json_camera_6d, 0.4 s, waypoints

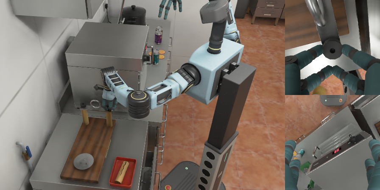R 149 -440 1456, -1 77 64, -67 46 -58, 112, tips 19 -66 131, 19 66 131, -19 66 131, -19 -66 131. L -169 67 1484, -1 77 64, 38 -58 71, 23, tips 20 20 130, 19 -20 131, -19 -5 126, -19 6 126. Base. Camera 1178, 1 -77 -64
{"right": {"position": [0.149, -0.440, 1.456], "rotation": [0.739, 0.436, -0.514, -0.674, 0.463, -0.576], "gripper": 0.112, "thumb": [0.019, -0.066, 0.131], "index": [0.019, 0.066, 0.131], "middle": [-0.019, 0.066, 0.131], "ring": [-0.019, -0.066, 0.131]}, "left": {"position": [-0.169, 0.067, 1.484], "rotation": [-0.923, -0.253, 0.290, 0.384, -0.584, 0.715], "gripper": 0.023, "thumb": [0.020, 0.020, 0.130], "index": [0.019, -0.020, 0.131], "middle": [-0.019, -0.005, 0.126], "ring": [-0.019, 0.006, 0.126]}, "base": [0.000, 0.000, 0.000]}

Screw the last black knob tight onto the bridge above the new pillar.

{"right": {"position": [0.148, -0.440, 1.456], "rotation": [0.739, 0.436, -0.513, -0.674, 0.463, -0.576], "gripper": 0.112, "thumb": [0.019, -0.066, 0.131], "index": [0.019, 0.066, 0.131], "middle": [-0.019, 0.066, 0.131], "ring": [-0.019, -0.066, 0.131]}, "left": {"position": [-0.169, 0.066, 1.485], "rotation": [-0.952, -0.201, 0.231, 0.306, -0.604, 0.736], "gripper": 0.008, "thumb": [0.019, 0.000, 0.123], "index": [0.021, 0.010, 0.117], "middle": [-0.019, 0.008, 0.119], "ring": [-0.019, -0.007, 0.119]}, "base": [0.000, 0.000, 0.000]}
